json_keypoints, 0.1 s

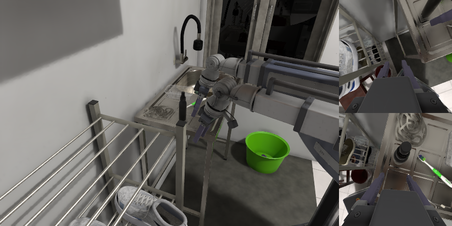R 407 -535 840, 27 -12 -96, -43 -90 0, 64. L 448 -340 843, 20 -26 -94, -79 -62 0, 36. Camera 690 312 1387, -16 -83 -54, -98 20 -1
{"right": {"points": [374.9, -520.0, 954.4, 424.8, -496.7, 839.8, 388.7, -572.6, 839.5]}, "left": {"points": [423.6, -309.6, 956.0, 426.1, -357.7, 842.7, 469.8, -323.2, 842.7]}}

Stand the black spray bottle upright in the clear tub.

{"right": {"points": [383.3, -525.0, 955.3, 433.1, -501.9, 840.7, 397.0, -577.7, 840.4]}, "left": {"points": [423.6, -309.6, 956.3, 426.0, -357.6, 842.9, 469.8, -323.1, 842.9]}}
